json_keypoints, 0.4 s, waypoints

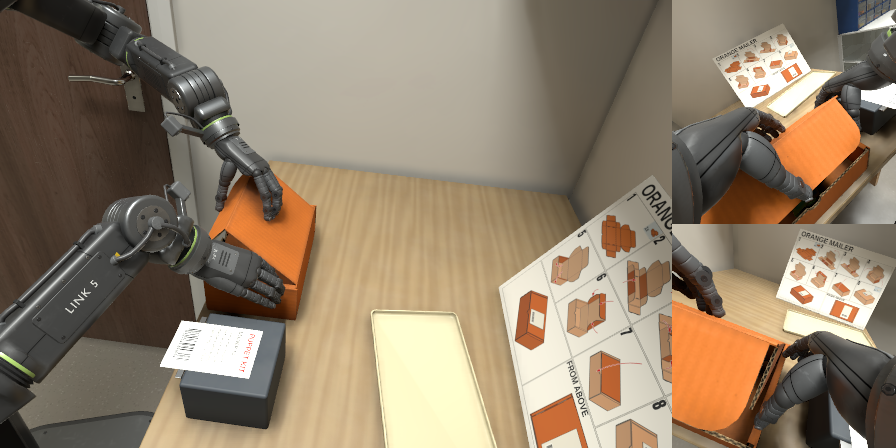R 411 -33 929, 17 39 -90, 93 -37 2, 81, tips 14 -10 102, 17 82 106, 3 89 106, -10 90 102, -24 88 86. L 416 78 982, -8 -32 -94, -85 51 -10, 77, tips 13 6 104, 18 -83 105, 4 -84 105, -10 -83 102, -23 -83 88. Base. Camera 394 -565 1442, 21 77 -60, 97 -21 7
{"right": {"points": [390.4, -79.4, 1037.5, 364.4, -13.9, 928.0, 457.8, -51.4, 929.7], "thumb": [13.8, -9.7, 102.0], "index": [17.1, 81.7, 105.9], "middle": [2.9, 89.1, 105.7], "ring": [-10.3, 90.3, 101.7], "little": [-23.8, 87.7, 85.9]}, "left": {"points": [426.1, 116.7, 1095.4, 374.8, 102.5, 977.5, 457.5, 53.1, 987.2], "thumb": [13.3, 6.3, 104.4], "index": [17.9, -82.7, 104.9], "middle": [3.5, -83.5, 104.8], "ring": [-10.2, -83.3, 101.8], "little": [-23.1, -83.3, 88.3]}, "base": [0.0, 0.0, 0.000]}

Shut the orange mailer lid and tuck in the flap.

{"right": {"points": [392.3, -78.4, 1030.4, 370.7, -15.8, 921.3, 451.8, -48.1, 921.6], "thumb": [10.6, -6.0, 102.3], "index": [15.7, 75.3, 107.0], "middle": [2.9, 89.2, 105.7], "ring": [-10.3, 90.4, 101.6], "little": [-23.8, 87.8, 85.9]}, "left": {"points": [430.8, 116.3, 1085.2, 388.4, 96.9, 967.5, 457.3, 55.7, 977.2], "thumb": [10.4, 1.0, 105.3], "index": [17.9, -82.9, 104.9], "middle": [3.5, -83.4, 104.9], "little": [-23.4, -82.5, 88.4]}, "base": [0.1, -0.1, 0.000]}
